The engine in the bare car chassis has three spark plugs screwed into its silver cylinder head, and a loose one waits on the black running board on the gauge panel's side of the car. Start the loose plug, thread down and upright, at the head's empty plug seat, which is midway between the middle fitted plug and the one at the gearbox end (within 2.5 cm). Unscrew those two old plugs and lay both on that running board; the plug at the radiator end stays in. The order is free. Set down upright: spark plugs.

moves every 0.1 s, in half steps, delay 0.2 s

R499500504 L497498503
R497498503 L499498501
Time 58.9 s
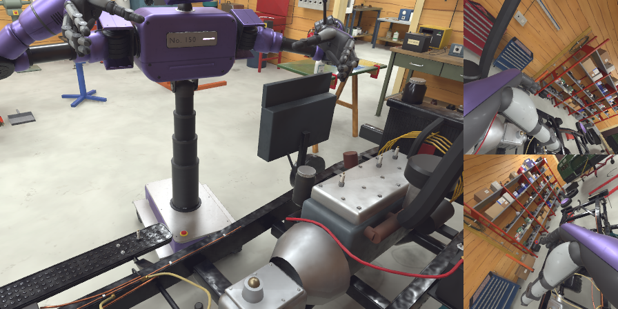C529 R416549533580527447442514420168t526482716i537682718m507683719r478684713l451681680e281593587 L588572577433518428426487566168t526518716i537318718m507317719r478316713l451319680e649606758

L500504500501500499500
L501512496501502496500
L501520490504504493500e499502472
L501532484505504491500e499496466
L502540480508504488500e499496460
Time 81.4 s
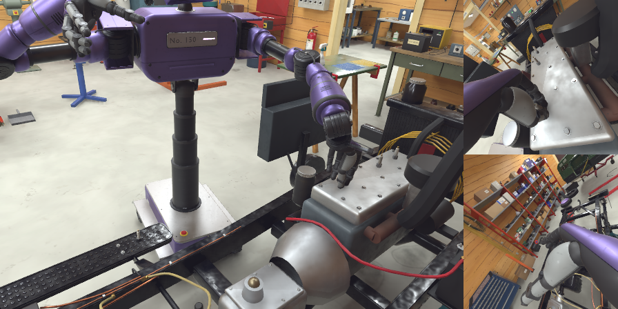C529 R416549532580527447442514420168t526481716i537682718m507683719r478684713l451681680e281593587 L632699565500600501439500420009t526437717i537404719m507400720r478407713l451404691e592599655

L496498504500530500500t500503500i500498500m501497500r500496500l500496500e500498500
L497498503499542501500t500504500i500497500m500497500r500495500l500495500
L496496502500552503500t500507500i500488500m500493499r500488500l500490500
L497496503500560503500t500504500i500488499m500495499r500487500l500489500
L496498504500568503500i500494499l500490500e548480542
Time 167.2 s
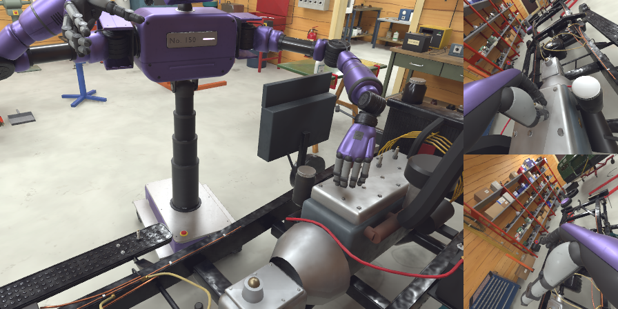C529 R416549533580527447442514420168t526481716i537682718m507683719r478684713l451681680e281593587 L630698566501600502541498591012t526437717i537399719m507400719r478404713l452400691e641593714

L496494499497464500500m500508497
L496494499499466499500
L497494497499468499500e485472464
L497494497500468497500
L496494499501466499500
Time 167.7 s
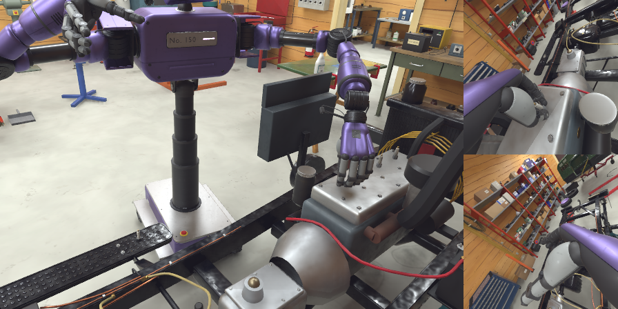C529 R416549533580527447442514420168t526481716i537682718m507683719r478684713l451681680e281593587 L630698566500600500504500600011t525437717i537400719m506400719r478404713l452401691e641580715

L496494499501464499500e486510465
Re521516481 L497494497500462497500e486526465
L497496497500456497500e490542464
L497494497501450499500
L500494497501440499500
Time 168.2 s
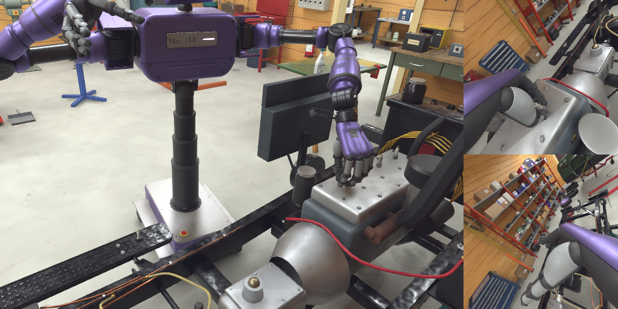C529 R416549532580527447442514420168t526481716i537682718m507683719r478684713l451681680e281593587 L630698566500600500469500595011t525437717i537400719m506400719r478404713l452401691e640580713

L500496494501432499500
L501496496504422498500
L503494494504414498500e433516378
L503496494506404497500
L504494496506400497500e403532358
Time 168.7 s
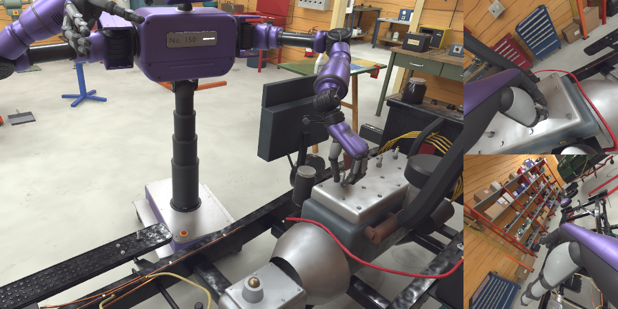C529 R416549533580527446442514420168t526481716i537682718m507683719r478684713l451681680e281593587 L630698565498600499417499556011t525437717i537400719m506400719r478404713l452401691e633583698

L503494497506404497500
L504496498506410497500e389546370
L503496500506418497500e385540382
L503494500504428496500
L501494501504438496500
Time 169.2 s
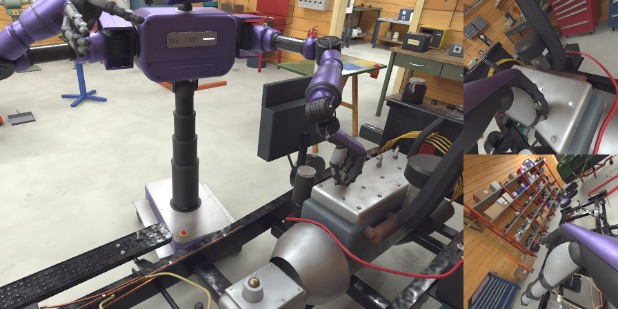C529 R416549533580527446441514420168t526481716i537682718m507683719r478684713l451681680e281593586 L631698564498600499405497469011t524437717i537401719m506400719r478404713l452401691e612589670

L502494504503446497500
L500492508503454497500t505480494m501509496
L499488510501464496500
L499488510500476497500
hold
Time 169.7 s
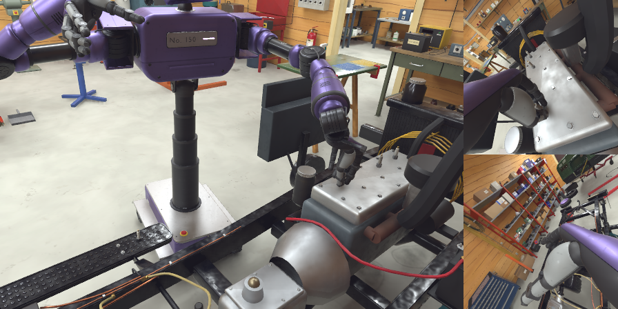C529 R416549532580527446442514420168t526481716i537682718m507683719r478684713l451681680e281593586 L631698564498600501432499427010t525436717i537401718m506399720r478404713l452401691e596596657

hold
L497488509
hold
L497490509500504500500t501490497i500505498m501505497
L497494509500508500500t500501500i500501500m500501500
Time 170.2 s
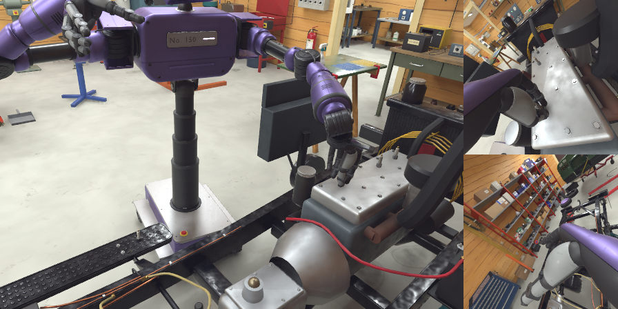C529 R416549532580527447442514420168t526481716i537682718m507683719r478684713l451681680e280593587 L631698564499600501440500420010t526436717i537401719m506399720r478404713l452401691e592598655

L499496507500518500500t500502500i500499500m500498500r500498500l500498500e478508485
L499498504500528500500t500502500i500497500m500497500r500497500l500497500
L499498501500540500500t499502500i500496500m500496500r500495500l500495500
L496498502500552500500t499505500i500494500m500493500r500490500l500490500
L496498504500560503500t499505500m500495500r500490500l500489500e542488534
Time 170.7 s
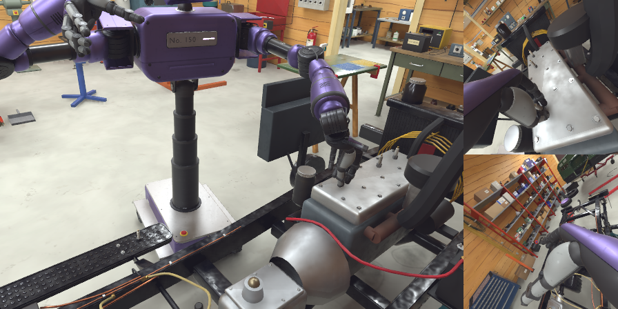C529 R416549533580527447442514420168t526481716i537682718m507683719r478684713l451681680e280593587 L632697564500600500430500428015t527439717i537400719m506398720r478403713l452400691e598595658

L493498504500566503500t500504500i500497500m501497499
L494498503500574503500t500501500i500498501m501500499l500497500e551476550
L494498503499586504500
L496498504499598504500
L496496507499602504500e573492595
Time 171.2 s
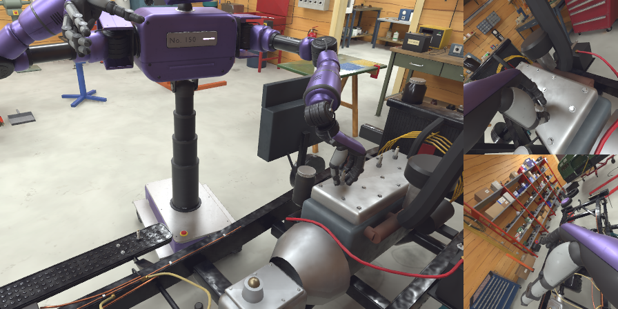C529 R416549532580527447442514419168t526481716i537682718m507683719r478684713l451681680e280593587 L631698564502600501401502489026t526445717i537393719m507392719r478392713l452388691e619583678

L495498509499600504500e564498592
L496496507497590506500e551506583
L496496507497580506500e539514569
L499494507495570506500e529516554
L502496507495562506500e517508535
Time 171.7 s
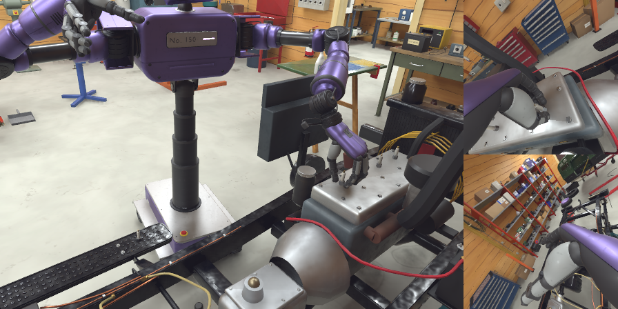C529 R416549533581527447442514419168t526481716i537682718m507683719r478684713l451681680e280593587 L630698565502600503432499573026t526444717i537392720m507392719r478391713l452388691e636579704

L502496507496554504500e508504518
L502496504494546503500
L500494503494540503500
L503494503497536503500
L503494503497534503500
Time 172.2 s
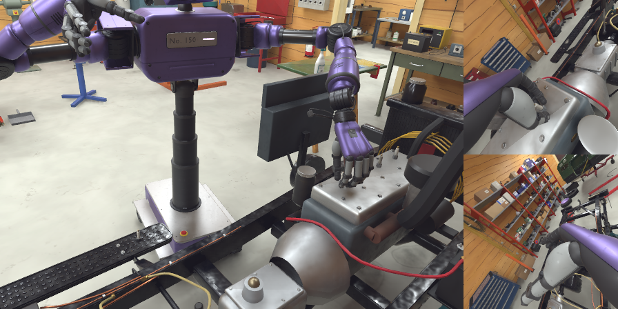C529 R416549532580527447442514420168t526481716i537682718m507683719r478684713l451681680e281593587 L629698566502600502482499598026t526444717i537392720m507392719r478391713l452388691e640578714

L500498503497532503500e497542483
L500500503497532503500
L500498503497534503500
L500500506499536501500
L500500503499538501500
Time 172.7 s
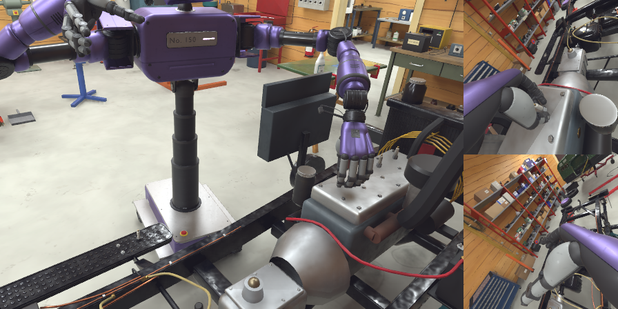C529 R416549532580527447442514420168t526481716i537682718m507683719r478684713l451681680e280593587 L630697566501600500517499599026t526444717i537392720m507392719r478391713l452388691e642586716

L500498503500542503500
L500500503501548501500e468560432
L500500503501552501500
L500500503501556501500
L499502504503558503500
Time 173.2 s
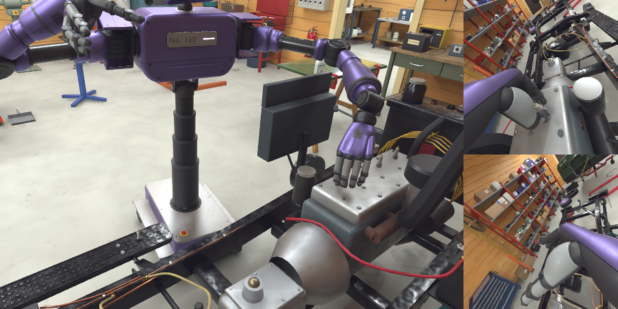C529 R416549533580527447442514420168t526481716i537682718m507683719r478684713l451681680e280593587 L631697566502600499556500583026t526444717i537392720m507392719r478391713l452388691e639598709

L499502504504558501500e414532363
L496500504504548498500
L494498503504534498500
L495498506506518497500
hold
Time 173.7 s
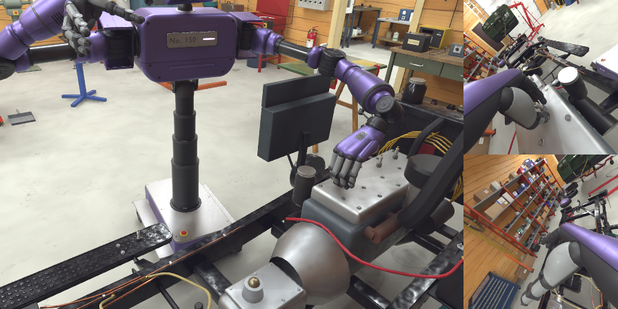C529 R416550532580527446442514420168t526481716i537682718m507683719r478684713l451681680e281593586 L631697566499600497590502544026t526444717i537392720m507392719r478391713l452388691e627604689

hold
hold
L497498503500494500500t500497500i500503500m500502500r500502500l500503500
L497498503500490500500t500495500i500506500m500505500r500505500l500505500
L499498504500486500500l500505500
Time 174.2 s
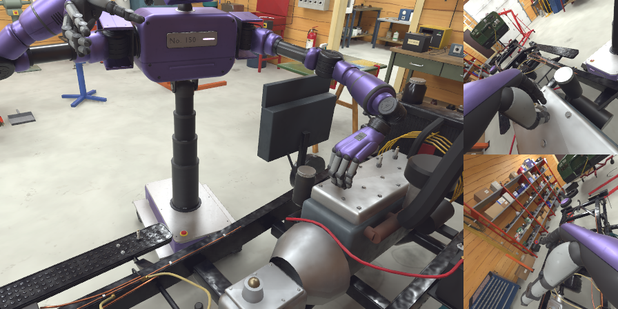C529 R416549532580527447442514420168t526481716i537682718m507683719r478684713l451681680e281593587 L631697567500600500592500540026t526444717i537393720m507392719r478391713l452388691e626604687

L497496503500480500500t500496500i500506500m500505500r500505500l500505500
L497496503499470499500t500496500i500501499m500505500r500505500l500505500
L499496504497458500500t500501500m500505500r500505500l500505500e522500535
L499496504496448502500m500505500r500505500l500505500
L499494501494442503500t501495499i500502500m500501500r500504500
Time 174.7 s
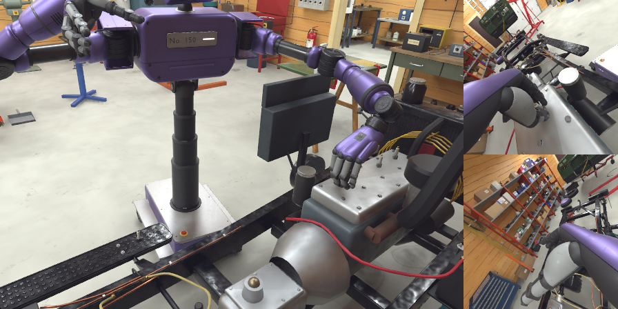C529 R416549532580527447442514420168t526481716i537682718m507683719r478684713l451681680e280593587 L631698567502600502581498558015t525440718i537398719m507399719r478399713l451396691e633602698

L497496503496442502500t502486496i499507498m500503498e521486542
L497494503496446502500t502478494i499511497m500504497
L496494502494452500500t502478493i499512496m500506497
L496494502494458500500e502474504
L497494500496462502500m501507497
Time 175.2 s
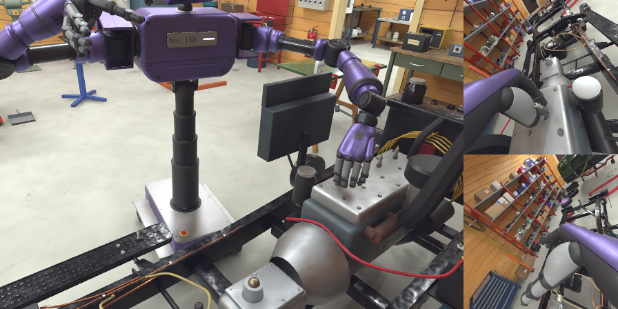C529 R416549533580527447442514420168t526481716i537682718m507683719r478684713l451681680e281593587 L630698566501600502541498591012t526437717i537399719m507400719r478404713l451400691e641592714

L496494499497464500500
L496494499499466499500
L496494499499466499500
L496494499500466497500e482474458
L496494499501468499500
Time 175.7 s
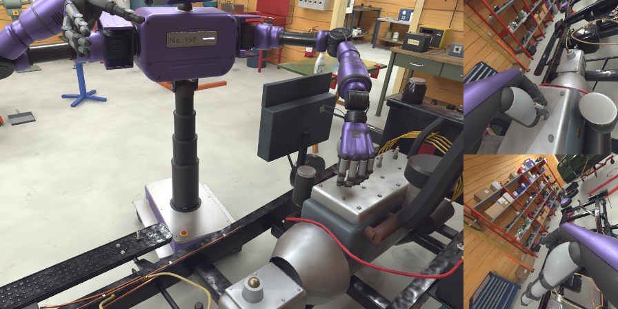C529 R416549533580527447442514420168t526481716i537682718m507683719r478684713l451681680e280593587 L630698566500600500508500600011t525437717i537400719m507400719r478404713l451400691e641582716

Re515512484 L497494497501466499500e486508462
Re518512484 L497494497501462499500e489526465
L496494499500456497500e490542464
L497494497500450497500
L498494496501440499500t504479493m500507497
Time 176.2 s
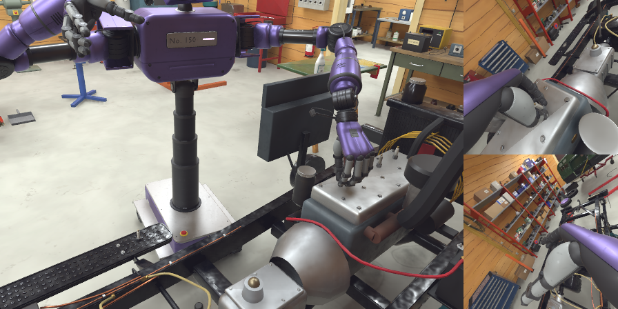C529 R416550533580527447442514420168t526481716i537682718m507683719r478684713l451681680e280593587 L630698566499600500473499596011t525437717i537400719m507400719r478404713l451400691e640578714

L500494494501432499500
L501494496503422497500e450518399
L503494494504412498500e433518378
L503494494504404498500e417522363
L503494494506400497500
